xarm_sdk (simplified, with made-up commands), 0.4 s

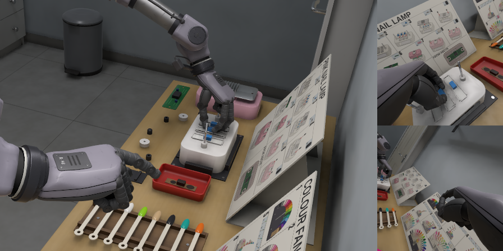R 330 -200 293, 35 33 -88, 64 60 48, 0, tips 32 78 95, 26 110 122, 5 41 64, -11 37 59, -27 36 54. L 324 393 76, -3 -21 -98, -99 17 -1, 13, tips 15 -34 124, 22 -60 124, 5 -64 126, -12 -42 57, -28 -40 51. Base. Camera 539 -690 759, -21 82 -53, 95 30 10
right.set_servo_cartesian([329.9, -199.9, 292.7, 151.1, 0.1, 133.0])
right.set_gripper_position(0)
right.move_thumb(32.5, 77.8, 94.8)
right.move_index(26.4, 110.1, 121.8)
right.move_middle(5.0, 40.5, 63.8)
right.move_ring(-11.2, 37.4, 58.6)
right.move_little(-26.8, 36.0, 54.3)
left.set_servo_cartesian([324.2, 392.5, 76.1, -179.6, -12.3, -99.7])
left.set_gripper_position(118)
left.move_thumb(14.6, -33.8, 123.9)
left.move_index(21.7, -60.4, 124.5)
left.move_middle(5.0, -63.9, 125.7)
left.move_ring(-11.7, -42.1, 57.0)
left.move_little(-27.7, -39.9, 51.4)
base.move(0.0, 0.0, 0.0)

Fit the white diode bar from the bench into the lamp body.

right.set_servo_cartesian([329.2, -200.2, 292.5, 151.2, 0.1, 133.0])
right.move_thumb(32.4, 78.6, 94.7)
right.move_index(26.7, 110.2, 121.7)
right.move_middle(5.0, 40.5, 63.7)
right.move_ring(-11.1, 37.2, 58.4)
right.move_little(-26.7, 36.0, 54.2)
left.set_servo_cartesian([323.9, 390.3, 73.6, -181.2, -1.9, -99.6])
left.set_gripper_position(0)
left.move_thumb(14.0, -38.1, 122.5)
left.move_index(21.5, -59.6, 124.5)
left.move_middle(5.0, -56.9, 123.1)
left.move_ring(-11.8, -42.0, 57.1)
left.move_little(-27.5, -39.9, 51.3)
base.move(0.0, -0.2, 0.0)
